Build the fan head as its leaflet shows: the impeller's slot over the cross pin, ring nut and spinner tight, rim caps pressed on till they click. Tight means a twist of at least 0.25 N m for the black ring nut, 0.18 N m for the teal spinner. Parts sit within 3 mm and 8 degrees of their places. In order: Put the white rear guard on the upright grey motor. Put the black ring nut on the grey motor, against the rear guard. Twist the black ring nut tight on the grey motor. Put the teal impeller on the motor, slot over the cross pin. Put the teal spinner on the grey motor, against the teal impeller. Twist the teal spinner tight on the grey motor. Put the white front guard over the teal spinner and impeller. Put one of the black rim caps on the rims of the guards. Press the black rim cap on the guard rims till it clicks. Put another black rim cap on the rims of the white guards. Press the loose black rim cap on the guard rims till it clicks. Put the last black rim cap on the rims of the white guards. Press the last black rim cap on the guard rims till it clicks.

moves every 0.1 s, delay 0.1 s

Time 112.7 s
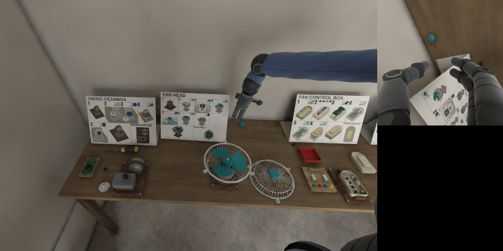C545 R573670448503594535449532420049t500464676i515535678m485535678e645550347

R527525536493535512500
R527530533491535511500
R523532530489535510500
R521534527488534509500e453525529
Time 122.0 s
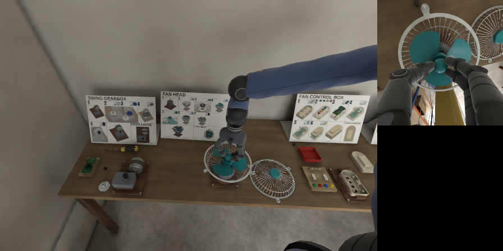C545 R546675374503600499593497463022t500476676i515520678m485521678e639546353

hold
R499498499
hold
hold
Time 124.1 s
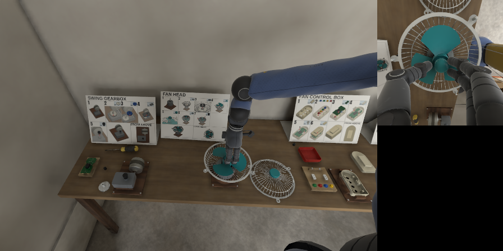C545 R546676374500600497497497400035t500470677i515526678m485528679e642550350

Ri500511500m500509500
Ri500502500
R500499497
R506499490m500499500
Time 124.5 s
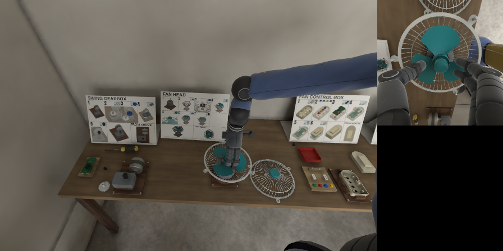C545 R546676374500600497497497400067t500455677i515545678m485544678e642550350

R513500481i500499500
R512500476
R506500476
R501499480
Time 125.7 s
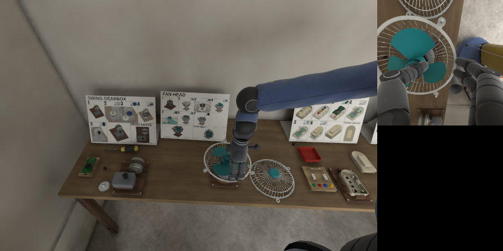C545 R547676357500600497496497400060t500461676i515544678m485544678e646552347

R485500502t500495501
R487499506t500493501
R489499509t500492501
R491499512t500490501
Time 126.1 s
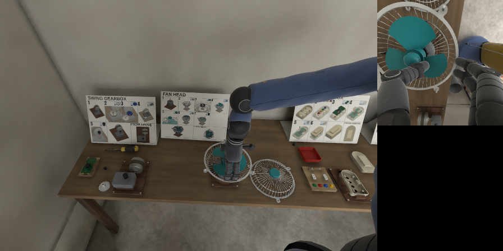C545 R542677358500600497497497400058t500463676i515544678m485544678e642552351

R494499515t500487502
R499499516t500486502
R504499516t500484502
R510499514t500485501
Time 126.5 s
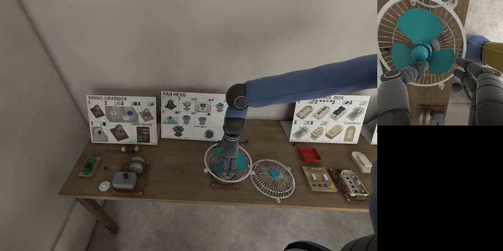C545 R540677363500600497498497400063t500458677i515544678m485544678e640552353

R513499510t500490500e508496493
R513499506
R511498503t500501500
R511498499t500507500
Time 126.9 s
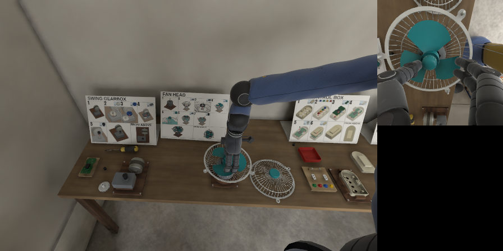C545 R544677367500600497497497400076t500446677i515544678m485544678e641551350

R511498496t500509499
R510499493
R509499490t500508499
R507499487t500509499
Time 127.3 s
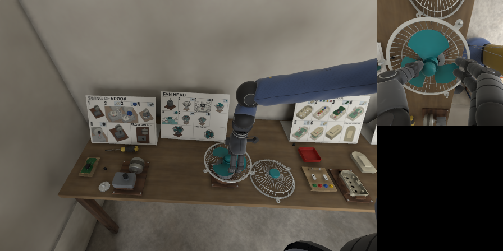C545 R549677366500600497497497400072t500449677i515544678m485544678e646551347

R504498484t500510499
R499498483t500510499
R494498484t500511499
R490498486t500509499
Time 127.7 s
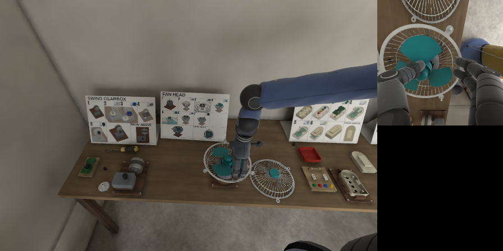C545 R551677361500600497496497400069t500453676i515544678m485544678e649552344

R486498489
R485499492t500501500
R485499495t500498501
R486499498t500496501e490499509
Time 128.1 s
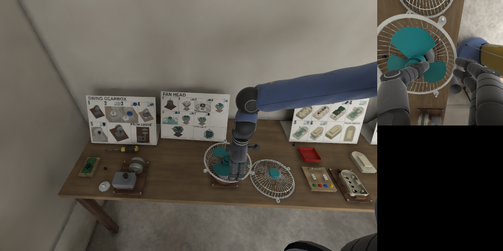C545 R547677357500600497497497400059t500462675i515544678m485544678e646553347

R487499502t500495501
R487499505t500493501
R489499508t500492501
R492499511t500490502
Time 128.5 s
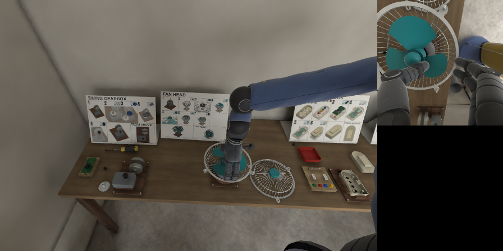C545 R542677357500600497497497400059t500462676i515544678m485544678e641552351

R495499514t500489502
R500499515t500486502
R505500515t500485501
R510500513500501499500t500486501
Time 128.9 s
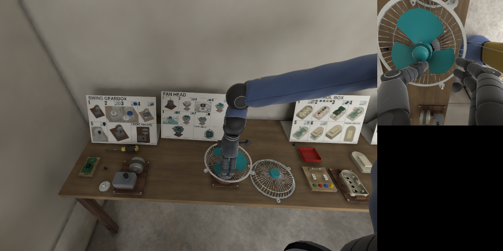C545 R540677363500600497498497400064t500458677i515544678m485544678e640552353

R513500510
R513499506t500497500
R511498502t500502500
R506498500t500506499
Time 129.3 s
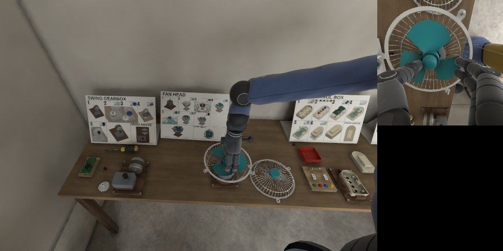C545 R544677367500600497497497400075t500447677i515544678m485544678e641552350

Rt500508499
Rt500508499
Rt500508499
R500498497t500508499e502498498
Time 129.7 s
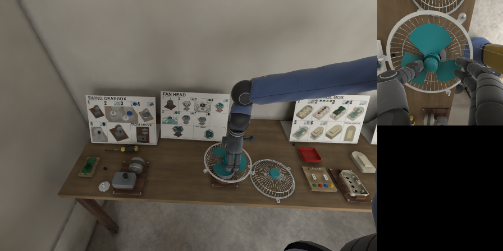C545 R546677367500600497497497400071t500450677i515544678m485544678e643552350

R504498496t500509499e506498495
R509498494e511498491
R512498490t500510499e514501488
R510498488
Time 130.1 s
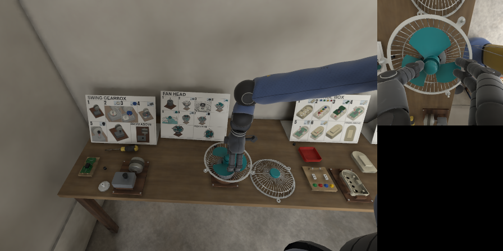C545 R548677366500600497497497400070t500451677i515544678m485544678e645551348

R507499485t500511499
R503498484t500512499
R498498483t500512499
R494498484
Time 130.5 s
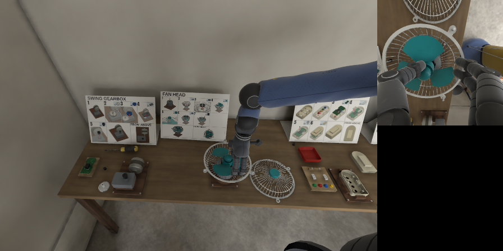C545 R551677362501600497496497400066t500455677i515544678m485544678e648551345

R490498486t500507499
R488499488t500502500
R487500492t500498500
R487499494t500494501
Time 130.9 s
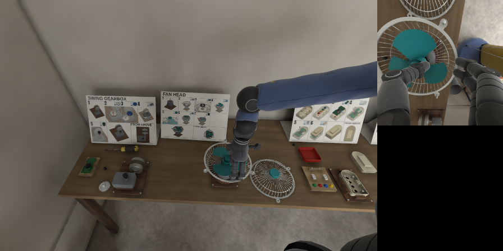C545 R548677357501600497497497400058t500464676i515544678m485544678e647552346

R487498498t500492501
R486499501t500491501
R487499505t500491501e490499508
R488499509t500490501e492498507
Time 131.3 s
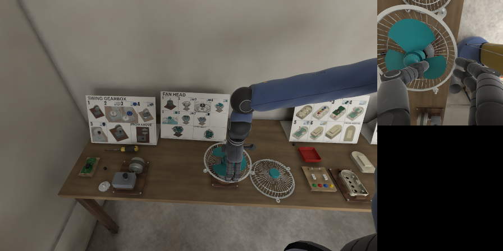C545 R543677357501600497497497400060t500461676i515544678m485544678e642553350

R491499512t500488501e495499503
R495499515t500487501e499500501
R501499515t500486501e503499498
R506499515t500485501
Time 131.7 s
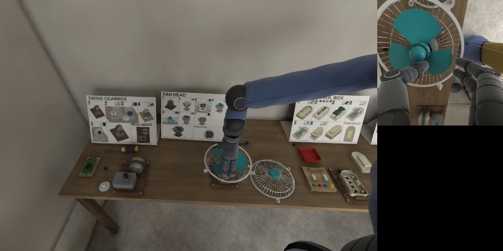C545 R540677361500600497498497400060t500461676i515544678m485544678e639552354

R510499513t500488501
R510499509t500494500
R511499505t500499500
R511498502t500504500
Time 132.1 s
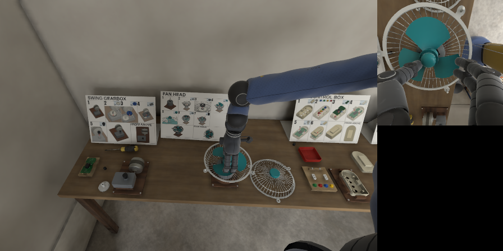C545 R543677366500600497497497400076t500446677i515544678m485544678e640551352

R511498499t500508500
R512498497t500508500
R511499493t500508499
R510499489t500508499
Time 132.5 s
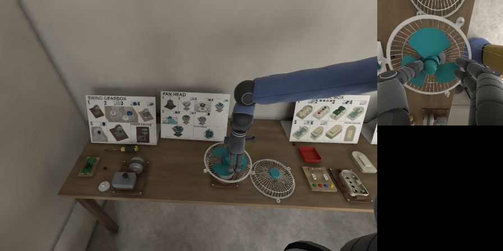C545 R548676366500600497497497400072t500450677i515544678m485544678e645551348

R507499486t500509499
R503498484t500510499
R498498483t500510499e503499497
R494498484t500511499
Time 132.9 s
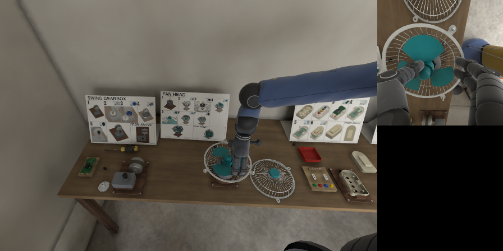C545 R551677363500600497496497400071t500450677i515544678m485544678e648552344

R490498486t500510499
R487499488
R486499491t500501500
R485499494t500498500
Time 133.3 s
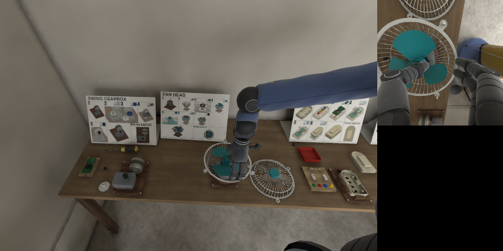C545 R548677357501600497496497400059t500462676i515544678m485544678e647552346

R486499497t500496501
R486499500t500494501
R487499505t500493501
R488499509t500493501
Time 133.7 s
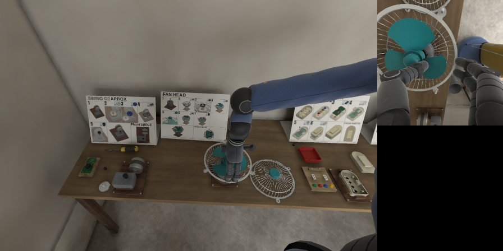C545 R543677357501600497497497400061t500461676i515544678m485544678e642553350

R491499512t500491501
R495499514t500490501
R500499515t500488501
R505499515t500487501
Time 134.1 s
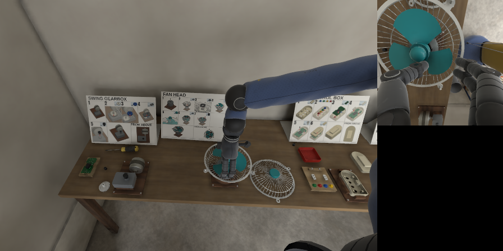C545 R540677361500600497498497400061t500460676i515544678m485544678e639553354

R508499515t500488501
R511499514t500500501i500497500m500497500e508496494
R513499518t500499500i500495500m500495500e507495494
R513498522
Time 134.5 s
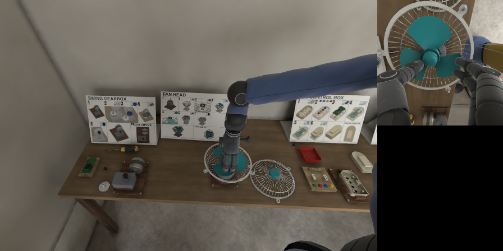C545 R543677368500600497497497400070t500450677i515543678m485543678e640552352

R508498517t500504499m500496500
Rt500503499i500498500m500499500
Rt500505500
Rt500508499i500493499m500494499
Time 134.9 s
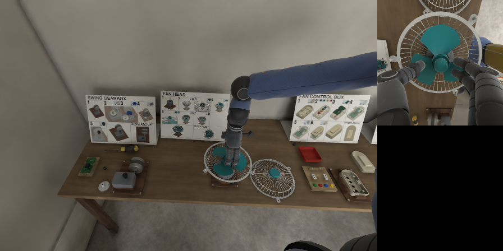C545 R546676374500600497497497400063t500453676i515539678m485539678e641550351

Rt500503500i500499500m500499500
R500499499t500507500i500497500m500497500
Rt500511500i500496500m500496500
R499500498t500505500i500496500
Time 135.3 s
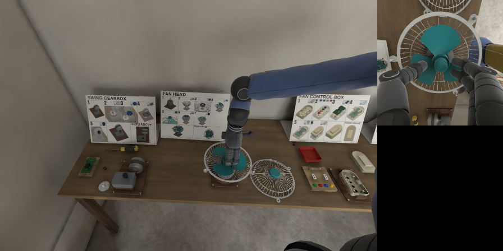C545 R546676374500600497497497400054t500459676i515536678m485536678e641550351

Rt500505500i500496500m500495500
Rt500504500i500496500m500496500
Ri500496500m500496500
Rt500504500i500496500m500496500
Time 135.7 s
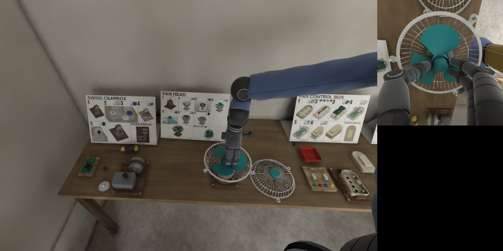C545 R546677373500600497497497400041t500467676i515531678m485530678e641550351

Rt500504500i500496500m500496500
Rt500504500i500496500m500496500
Rt500504500i500496500m500496500
Rt500504500i500496500m500496500
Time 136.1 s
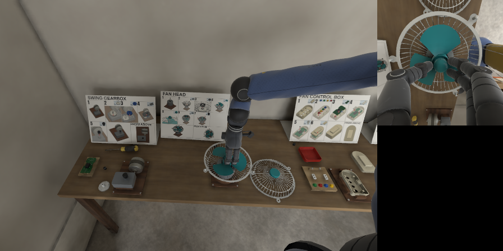C545 R546677374500600497497497400033t500471676i515527678m485526678e641550351

Rt500504500i500496500m500496500
Rt500504500i500496500m500496500
Rt500502500i500499500m500498500
Rt500511496i500492497m500492497
Rt500520492i500486495m500485495
Rt500524490i500483494m500482493
hold
R500498499500501500500i500483494m500482493
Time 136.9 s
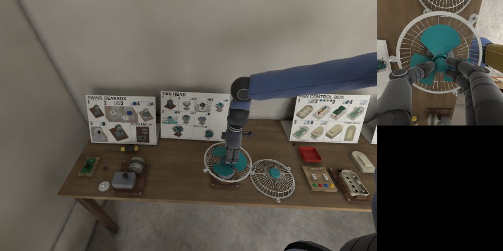C545 R546677374500600497497497400023t500477676i515522677m485522678e641550351

R500498499500511500500
R500498498500522500500
R500498498500528500500
R500498498500529500500e506503496
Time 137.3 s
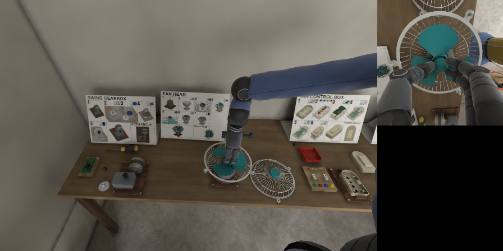C545 R546677374500600497482497402023t500477676i515522677m485522677e642551350

R500498498501529500500
R500498498501528500500
R500498498500528500500
R500498498500529500500e504502497
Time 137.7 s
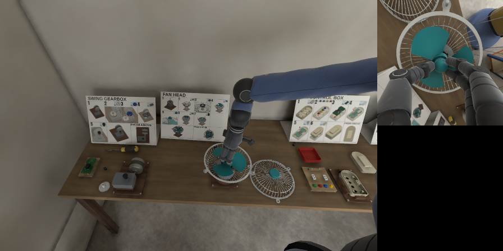C545 R546678373498600498444497417023t500477676i515522677m485522677e644553348

R500498498500529500500
R500498498500529500500
R500498498500529500500
R500498498500529499500
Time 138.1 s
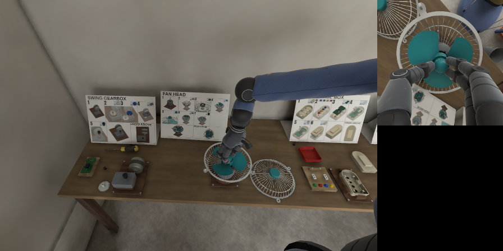C545 R546677373497600498415496447023t500477676i515522677m485522677e646554347

R500498498500529499500e504502497
R500498498501529500500
R500498498501529500500
R500498498500529500500e503502497
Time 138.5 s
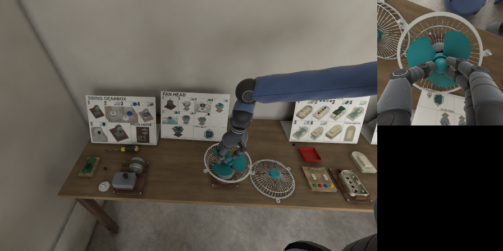C545 R547678373497600500401497486022t500477676i515521677m485522677e647555346

R499499499500500500500
hold
hold
hold
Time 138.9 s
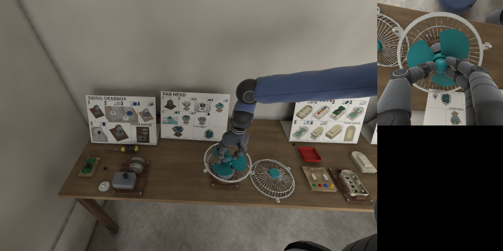C545 R547677373497600500400497496022t500477676i515521677m485523678e647555346

hold
Rt500521492i500485495
R499498499t500510497i500493498m500491498
R499497499t500499500i500500501m500500501
Rt500498500i500501500m500502500
R499497499t500497500i500503500m500503500
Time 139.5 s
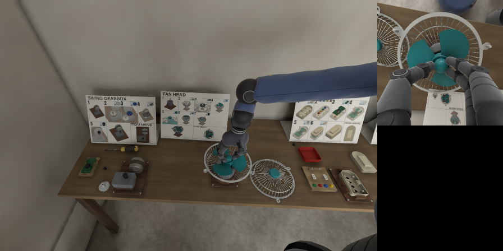C545 R547677373497600500400497496025t500476676i515522678m485524678e647555346

R500496499t500497499i500504499m500504499
R500494499t500491500i500509500m500509500
R499491498i500509500m500507500
R498487498
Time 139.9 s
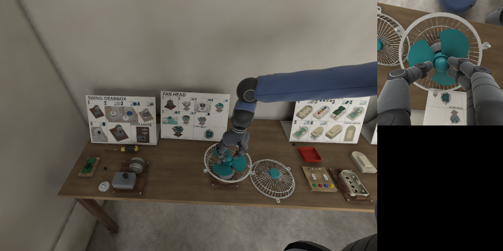C545 R547676373497600500400497496037t500470676i515528678m485530678e647555346

R498485499
R499486499
R499491499
hold
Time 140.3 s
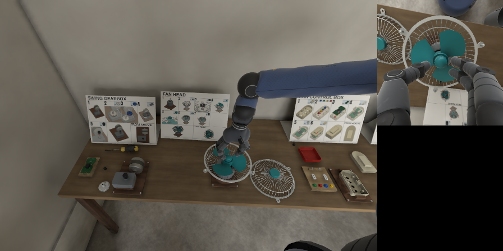C545 R547671373497600500400497496045t500466676i515533678m485533678e648553345

hold
hold
Rt500496502i500503501m500503501
Rt500484505i500516504m500517504
Rt500462505i500537504m500537504
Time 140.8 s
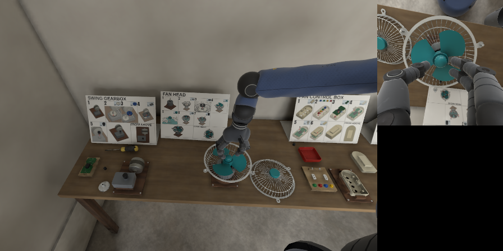C545 R547670373497600500400497496048t500464677i515535678m485534679e648553345

Rt500455501i500544501m500544501
Rt500459496i500541496m500541496
Rt500478495i500526495m500526495
Rt500488497i500513497
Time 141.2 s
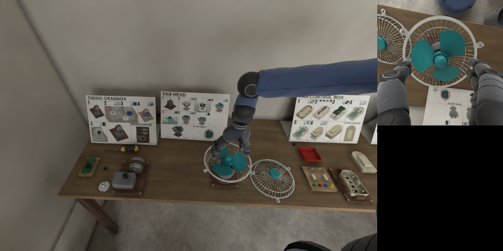C545 R547670373497600500400497496145t500415679i515582680m485582680e648553345

Rt500494498
hold
R504494498502499500500t500508499i500491500m500492500
R513486497506497499500t500512500i500488500m500488500
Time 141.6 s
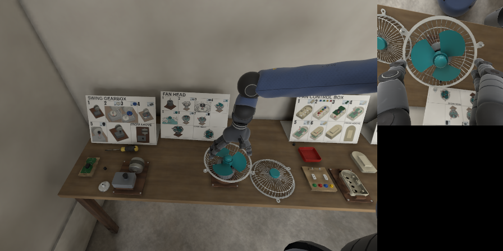C545 R547670373497600500400497496152t500408677i515591678m485590678e648553345

R527479496511495498500t500511500i500489500m500489500
R542477495515493496500t500509499i500490499m500490499
R554480494516491494500t500507499i500489499m500489499e545496447
R559485495514490492500t500507500i500489500m500489500e544500442
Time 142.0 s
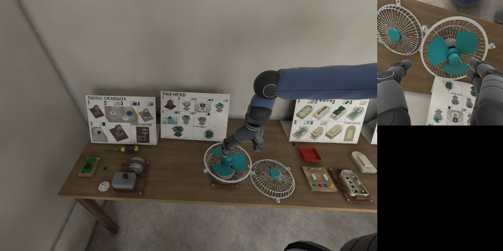C545 R561663372500599517401502487130t500422677i515575678m485575678e658551334

R561492496510490491500t500506500i500488500m500488500e540504443
R562501496506490491500t500507500i500488500m500487500e538508440
R561512498501490492500t500507500i500488500m500488500e533509443
R558523498496490494500t500508500i500488500m500488500
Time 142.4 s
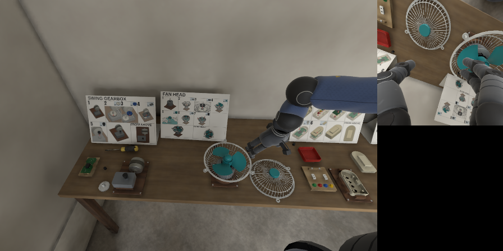C545 R586661372507595529405515473107t500431677i515560678m485560678e675552311

R550535498492490497500t500509500i500488500m500488499
R539545499488490500500t500509500i500488496m500488495
R528549500486490502500t500510500i500488490m500488490
R517548501485491504500t500510500i500488484m500488485
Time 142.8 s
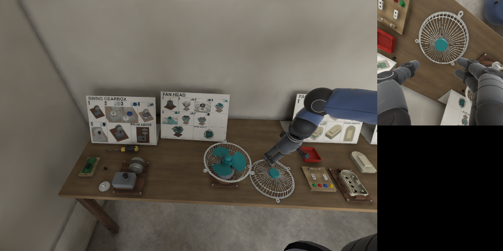C545 R606678372506598517410513458083t500440677i515546676m485545675e681555297

R509540500488493504500t500509500i500496493m500495493
R504527499492496503500t500511493i500496492m500497493e493503515
R501514498496498502500t500512489i500499497m500499497
R499504498t500512485
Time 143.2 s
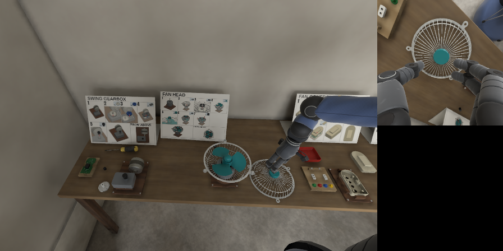C545 R610694371501600501414501449060t500454674i515536664m485536664e679558303

Rt500508495i500498499m500498499
R499498499500500500500t500505502i500495498m500495498
Rt500498503i500500499m500501500
Rt500500495i500501500m500501500
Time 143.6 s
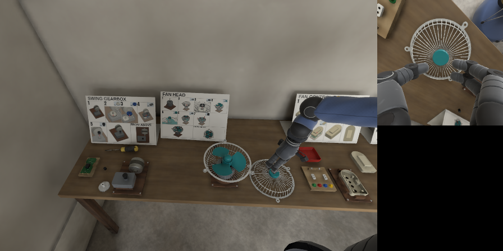C545 R610694371500600500414500448048t500463665i515534661m485534661e678558304

Rm500503501
Rt500500496
Rt500500498
R500504497
R500514496
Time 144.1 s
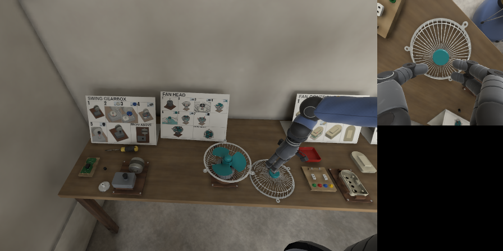C545 R610694371500600500415500448050t500463661i515535661m485535662e678558304

R500520495
R500519497
R500517497
R499514498
